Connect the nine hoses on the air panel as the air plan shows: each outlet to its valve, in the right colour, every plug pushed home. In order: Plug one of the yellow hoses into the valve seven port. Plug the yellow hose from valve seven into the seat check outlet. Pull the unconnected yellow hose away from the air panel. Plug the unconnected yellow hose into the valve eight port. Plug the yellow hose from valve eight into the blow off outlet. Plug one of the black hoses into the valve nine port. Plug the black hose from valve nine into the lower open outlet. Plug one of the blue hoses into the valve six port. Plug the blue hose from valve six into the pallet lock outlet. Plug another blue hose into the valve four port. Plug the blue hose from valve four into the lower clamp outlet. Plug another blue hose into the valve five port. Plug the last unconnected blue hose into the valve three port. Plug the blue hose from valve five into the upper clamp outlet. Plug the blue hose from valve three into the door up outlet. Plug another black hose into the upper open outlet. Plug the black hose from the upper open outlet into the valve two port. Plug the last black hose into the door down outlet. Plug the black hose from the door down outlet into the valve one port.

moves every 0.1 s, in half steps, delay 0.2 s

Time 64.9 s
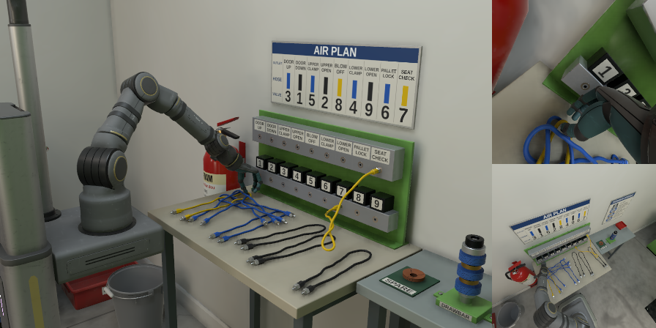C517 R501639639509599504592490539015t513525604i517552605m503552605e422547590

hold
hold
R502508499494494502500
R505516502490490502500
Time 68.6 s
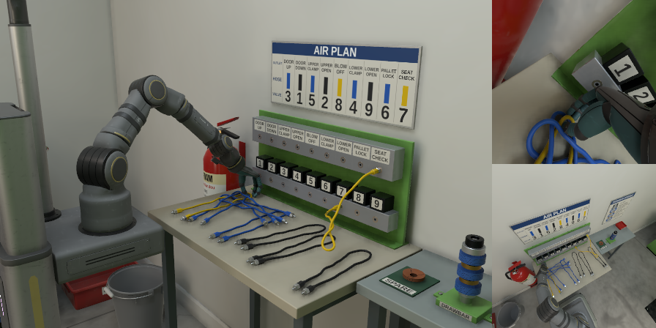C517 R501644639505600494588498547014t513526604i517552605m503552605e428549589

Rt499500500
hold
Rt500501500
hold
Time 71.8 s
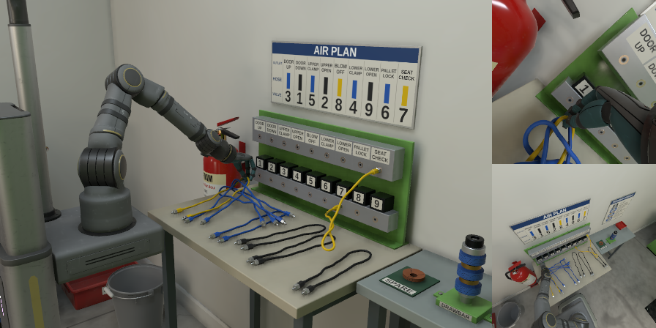C517 R498627638526595516578469554000t513532606i518544606m503544606e411542587

hold
hold
R498486494503496497500
R494468490509494490500
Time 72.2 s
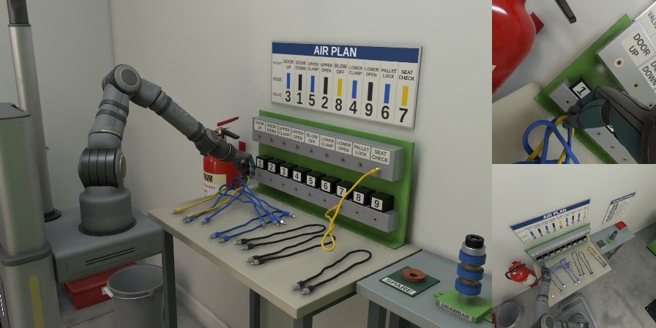C517 R498626638527595517578468554000t513532606i518544606m503544606e410542588

R489432479516492482500
R485402469520490476500
R488392466520492476500
R490400465516496480500
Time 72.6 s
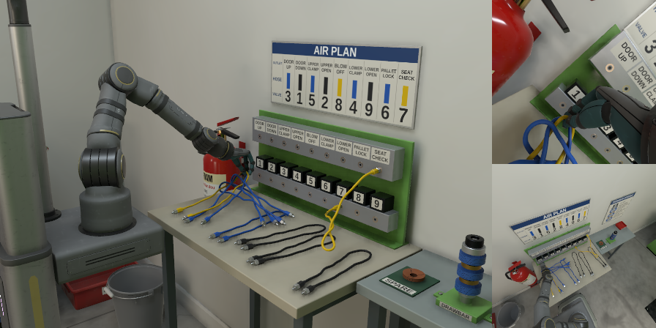C517 R497620636532592522574461555000t513532606i518544606m503543606e407540585

R493408468513500484500
R494410470513500484500
R494412470513500484500e469478441
R494412470513500484500e462486451
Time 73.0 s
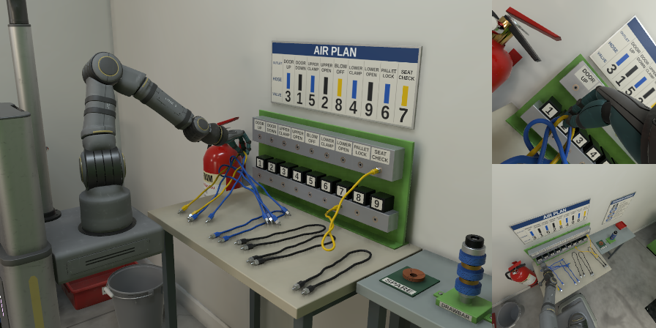C517 R495601631543584533566446552000t513532606i519544606m503543606e401532573

R493412468513500484500
R493410468513500484500
R493410468513500484500
R494412470513502484500
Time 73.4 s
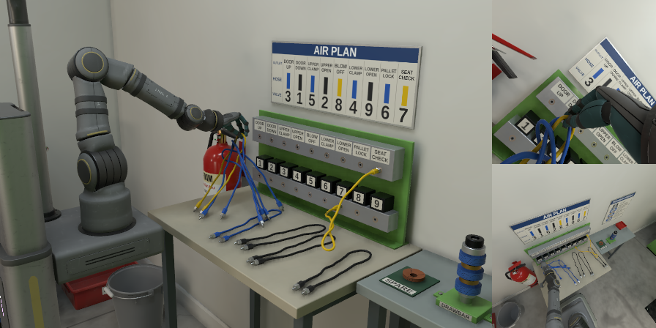C517 R494585625551576540560436547000t513532606i519544606m503544606e394529563

R495426474513502484500
R496444480513500484500
R500466489
hold
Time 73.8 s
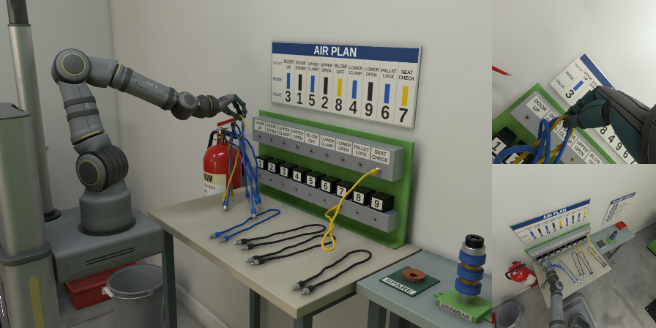C517 R493570620558568545553426542000t513532606i519544606m503544606e385530559

R502496499
hold
hold
hold
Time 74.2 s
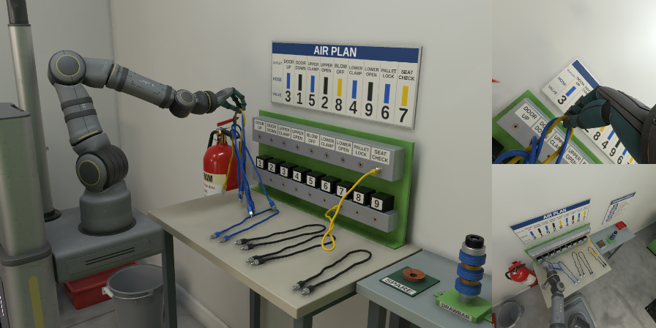C517 R492565619561563548550423539000t513532606i519544606m503544606e383531559

hold
hold
hold
hold
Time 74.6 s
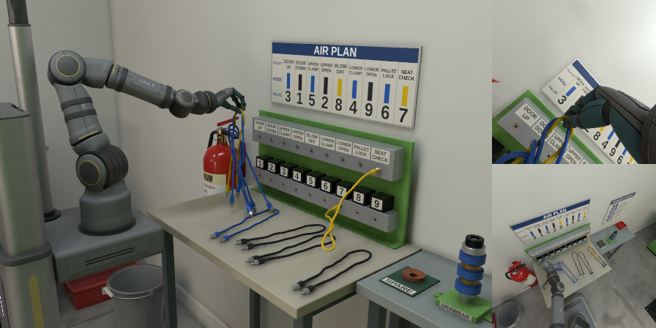C517 R492565619561563548550423539000t513532606i519544606m503544606e383531559

hold
hold
hold
hold
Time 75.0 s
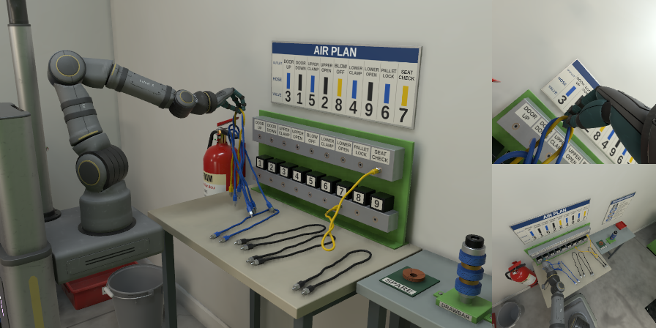C517 R492565619561563548550423539000t513532606i519544606m503544606e383531559

hold
hold
hold
hold
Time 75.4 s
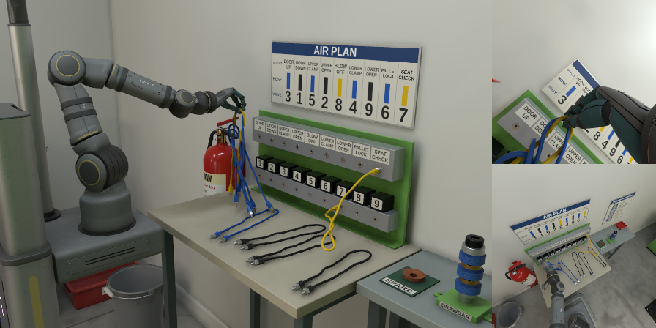C517 R492565619561563548550423539000t513532606i519544606m503544606e383531559

hold
hold
hold
hold
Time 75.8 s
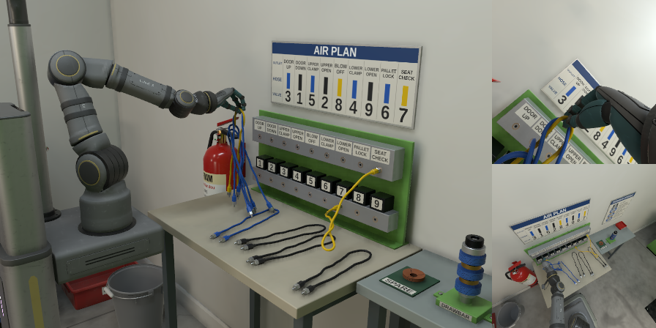C517 R492565619561563548550423539000t513532606i519544606m503544606e383531559

hold
hold
hold
hold
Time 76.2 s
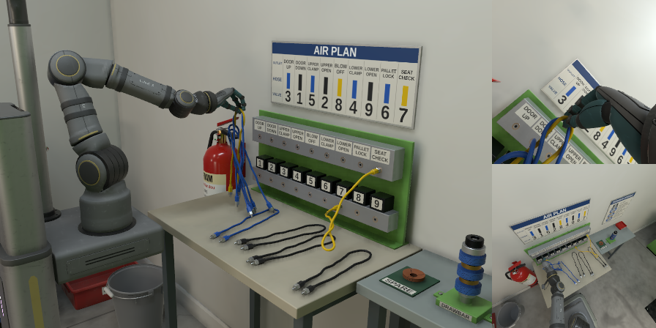C517 R492565619561563548550423539000t513532606i519544606m503544606e383531559

hold
hold
hold
hold
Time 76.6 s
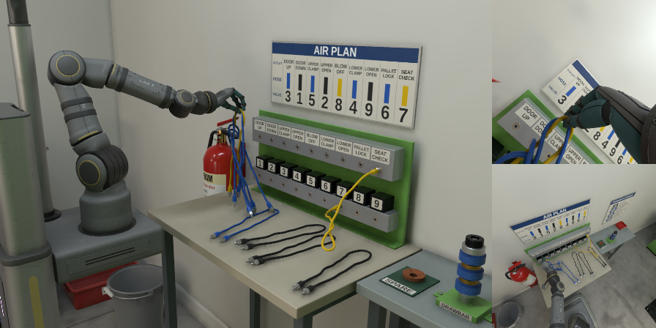C517 R492565619561563548550423539000t513532606i519544606m503544606e383531559

hold
hold
hold
hold
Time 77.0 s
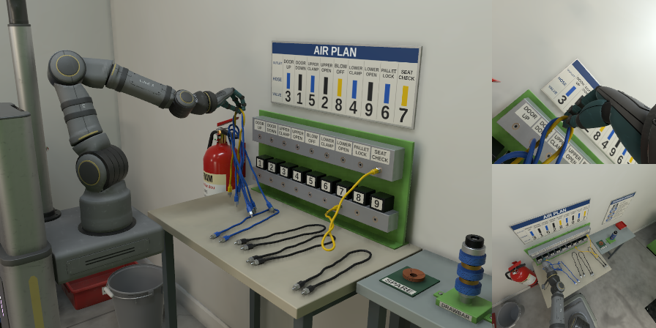C517 R492565619561563548550423539000t513532606i519544606m503544606e383531559

hold
hold
hold
hold
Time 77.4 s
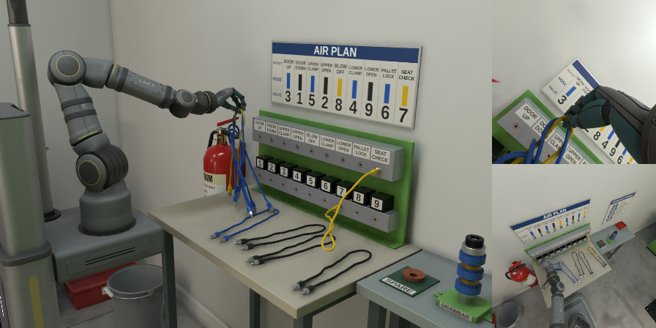C517 R492565619561563548550423539000t513532606i519544606m503544606e383531559

hold
hold
hold
hold
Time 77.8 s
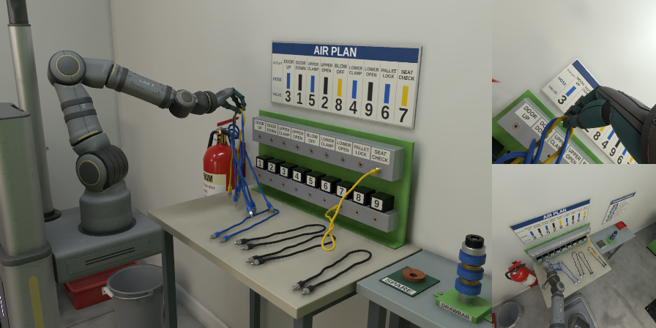C517 R492565619561563548550423539000t513532606i519544606m503544606e383531559

hold
hold
hold
hold
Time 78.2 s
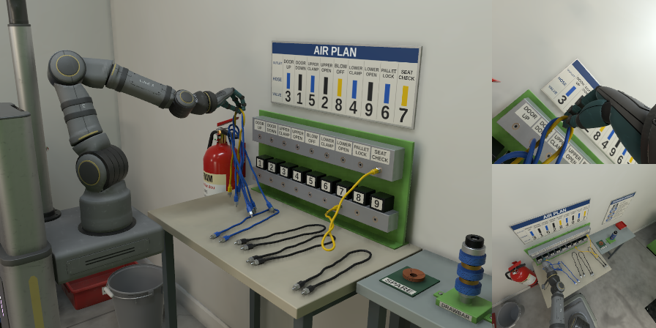C517 R492565619561563548550423539000t513532606i519544606m503544606e383531559

hold
hold
hold
hold
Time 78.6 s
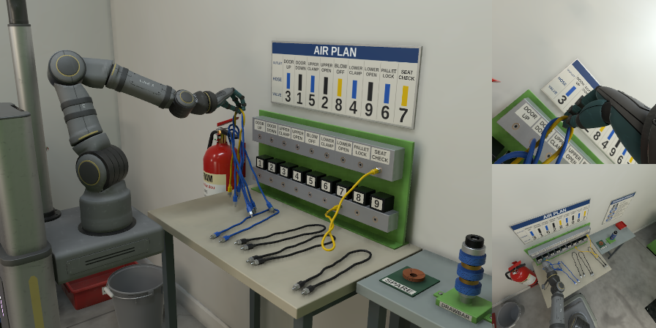C517 R492565619561563548550423539000t513532606i519544606m503544606e383531559

hold
hold
hold
hold
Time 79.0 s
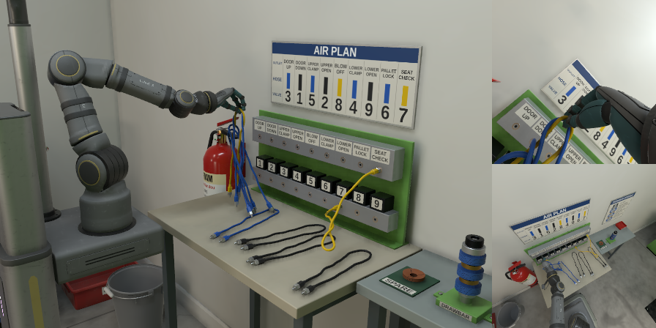C517 R492565619561563548550423539000t513532606i519544606m503544606e383531559

hold
hold
hold
hold
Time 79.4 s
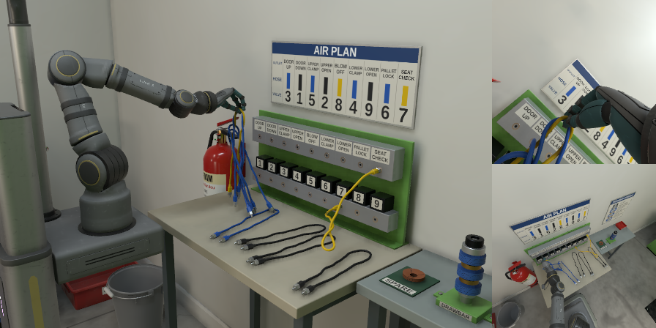C517 R492565619561563548550423539000t513532606i519544606m503544606e383531559

hold
hold
hold
R501488491500498500500
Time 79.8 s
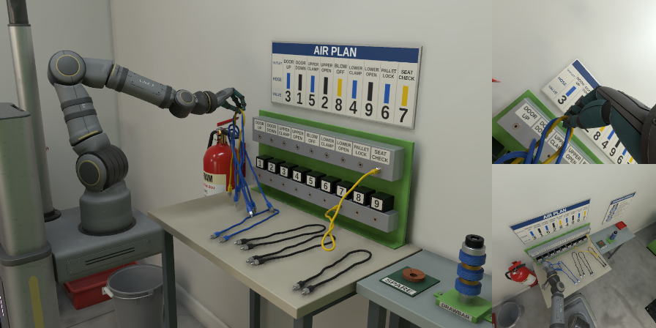C517 R492565619561563548550423539000t513532606i519544606m503544606e383531559

R499474481498494501500
R496454469500488500500e487500479
R494442459503484497500e480506489
R491436454505484496500e477510503
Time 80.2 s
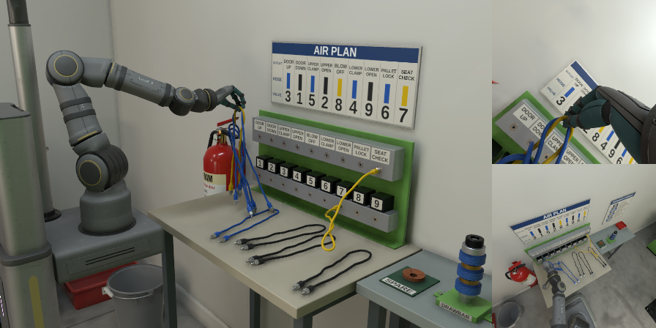C517 R492563617560564549549423541000t513532606i519544606m503544606e382531557

R491434454507482495500e480512510
R491434454507482495500e488512529
R493434453505480496500e499514544
R493436451505480496500e512512554
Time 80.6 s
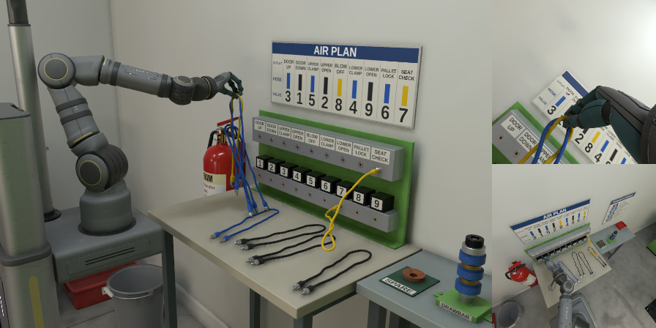C517 R490551609556560557542420543000t513532606i519544606m503544606e379532557

R493438451505478496500e524508553
R493440451505478496500e536502545
R493442453504478498500e544496532
R496450460504480498500e542492517
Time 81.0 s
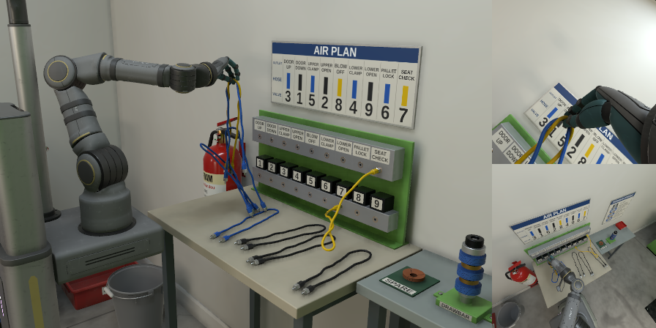C517 R488539601550557566534418545000t513532606i519544606m503544606e380534565

R498460468504484498500e534492508
R499476483
R501490491
hold
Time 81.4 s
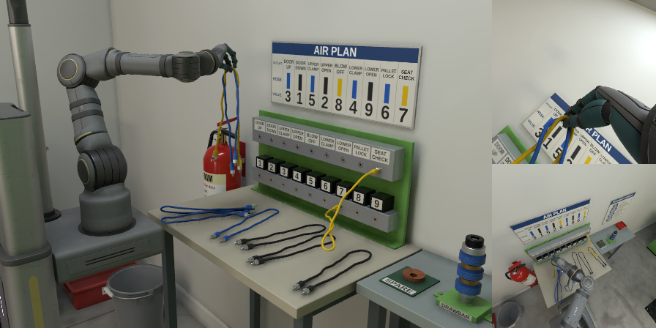C517 R486530594542555572528416547000t513532606i519544606m503544606e387534570

hold
hold
hold
hold
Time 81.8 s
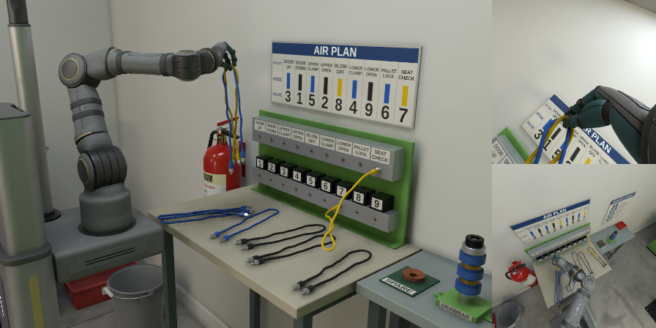C517 R486530594542554573527416547000t513532606i519544606m503544606e388533570

R503500501
R505500502
hold
hold
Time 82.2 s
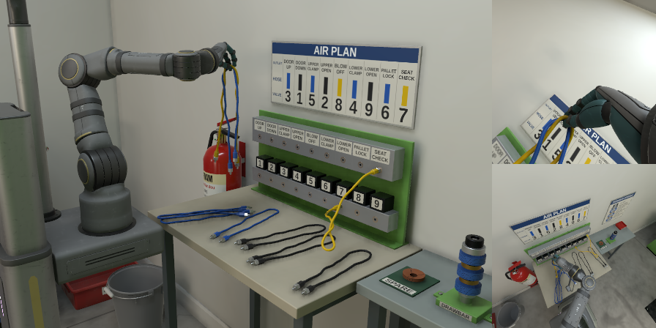C517 R486530594542554573527416547000t513532606i519544606m503544606e388533570

hold
hold
hold
hold
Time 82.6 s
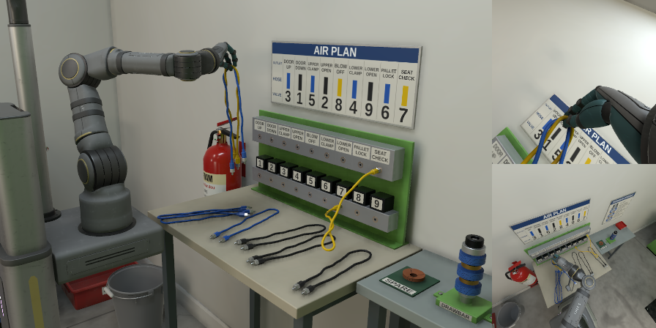C517 R486530594542554573527416547000t513532606i519544606m503544606e388533570

hold
hold
hold
hold
